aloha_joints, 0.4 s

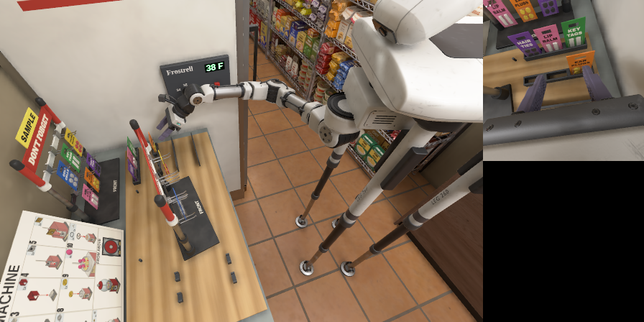R joints 61 80 -78 93 74 -53 8, 923 -80 1026, 71 31 -64, 40 -92 0, 60. Torso joints 668. Base. Camera 529 583 1683, 5 -62 -78, -100 -6 -1
[1.064, 1.403, -1.355, 1.625, 1.298, -0.922, 0.145, 0.54, 0.668, 0.000, 0.000, 0.000]

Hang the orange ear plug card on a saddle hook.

[0.974, 1.361, -1.351, 1.419, 1.317, -0.874, 0.014, 0.54, 0.668, 0.000, 0.000, 0.000]
